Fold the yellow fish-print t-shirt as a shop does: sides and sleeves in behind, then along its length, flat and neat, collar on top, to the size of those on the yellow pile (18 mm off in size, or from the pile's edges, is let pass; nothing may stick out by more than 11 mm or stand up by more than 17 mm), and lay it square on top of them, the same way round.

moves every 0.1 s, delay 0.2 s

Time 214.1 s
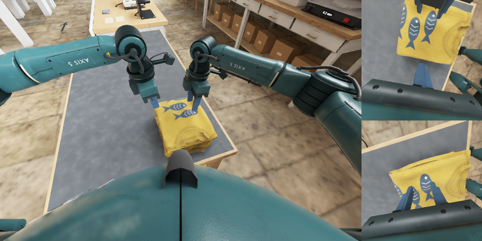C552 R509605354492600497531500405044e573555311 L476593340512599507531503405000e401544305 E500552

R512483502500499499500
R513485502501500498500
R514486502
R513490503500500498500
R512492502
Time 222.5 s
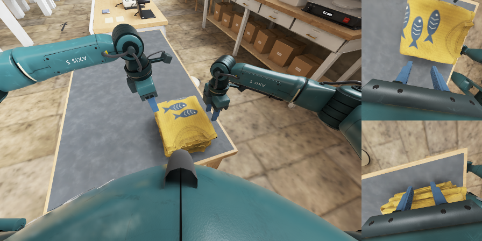C552 R529619351500600499531500405044e587559304 L474593342512599508531503405048e400543304 E500552

R495503498
R495502498
R496501499
R497500499
R497500499
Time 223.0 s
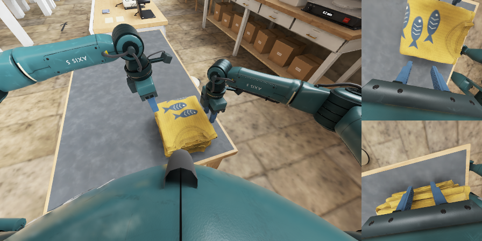C552 R527621350500600500531500405044e586561304 L474593342512599508531503405048e400543304 E500552

R498500499
R499500499
R499500499
hold
hold
hold
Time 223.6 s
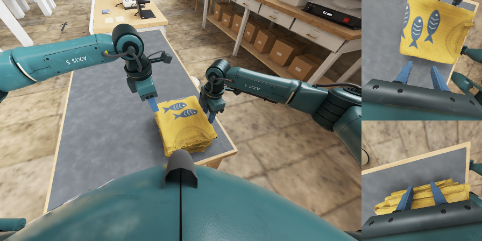C552 R526621349500600500531500405044e585561305 L474593342512599508531503405048e400543304 E500552

R501499501
R502498501
R503496501
R503494501
R503492501
R502489501500500500490
R499485501500500500490
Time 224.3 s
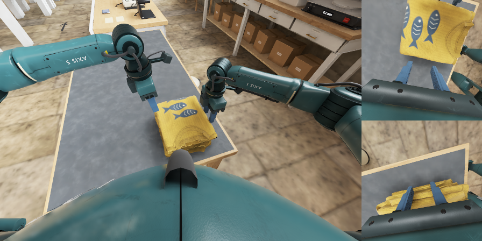C552 R527620350500600500531500405044e586560305 L474593342512599508531503405048e400543304 E500552

R497481500500500500490
R496482499500500501500
R495484499500500501493
R492487498499500501500
R488489497499500502500
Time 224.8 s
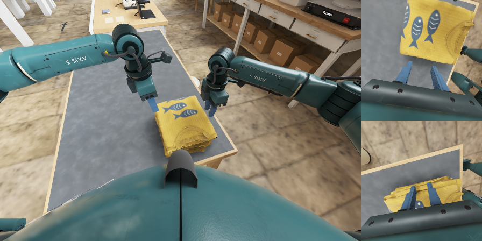C552 R526612350499600500531500405028e587557305 L474593342512599508531503405048e400543304 E500552

R485492496499500502500
R483494496499500502500
R482496496499500502500
R483499496500500502500
R483502495500500502500
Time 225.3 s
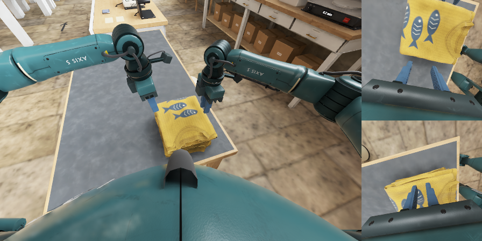C552 R520607348496600498531500405021e584555307 L474593342512599508531503405048e400543304 E500552

R483505495499500502500
R485507496499500502500
R488508496
R493510498
R495511499
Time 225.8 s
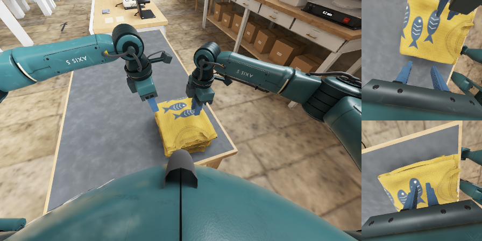C552 R511608346493600497532500405021e579557308 L474593342512599508531503405048e400543304 E500552

R497512499
R498512499
R499511499
R500509500
R500507500
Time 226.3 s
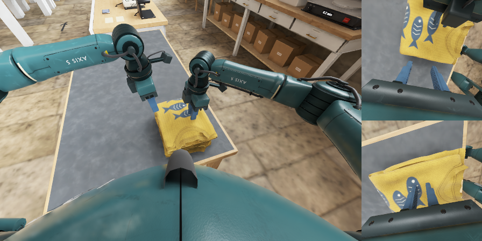C552 R508614345492600497531500405021e577560308 L474593342512599508531503405048e400543304 E500552

R500505500
R500504500
R500504500
R500504500 L500500500
R501504500
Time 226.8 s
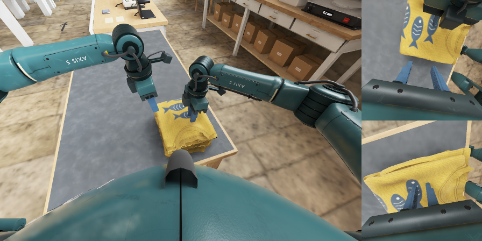C552 R508617345492600497532500405021e576561308 L474593342512599508531503405048e400543304 E500552

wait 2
R500501500
R500497500
R500492500
R500488500
R500484500
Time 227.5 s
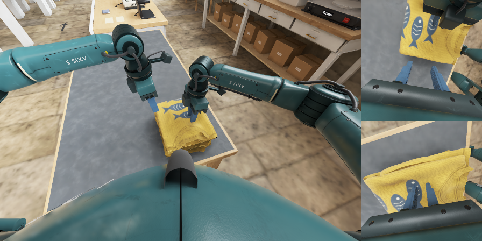C552 R508616345492600497532500405021e576561308 L474593342512599508531503405048e400543304 E500552

R501480500500500500508
R503479501
R506479503500500500514
R509480505
R510481506500500499508
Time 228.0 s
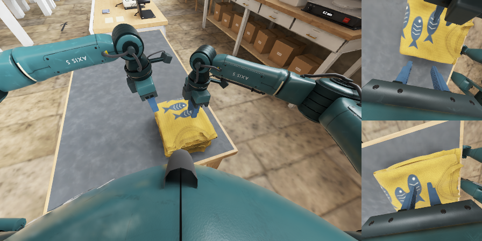C552 R509608345492600497531500405029e577557309 L474593342512599508531503405048e400543304 E500552

R512482507
R513484508500500499508
R513486509500500498500
R513488509501500498509
R512491509
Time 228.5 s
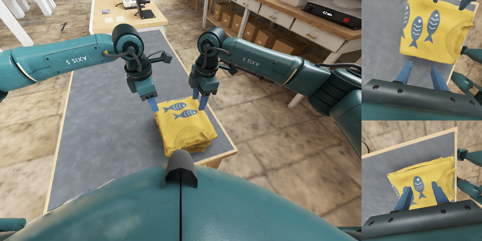C552 R515598348493600498531500405053e580552309 L474593342512599508531503405048e400543304 E500552

R511493508500500499508
R509495506500500498500
R506497505
hold
R501499501
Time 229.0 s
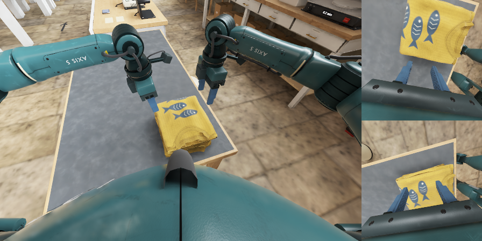C552 R520593353496600498531500405070e582549309 L474593341512599508531503405048e400543304 E500552

hold
hold
R502499499500500500512 L498498498500500500512
R504497499500500500524 L496496497500500500524
R507493499 L494493495
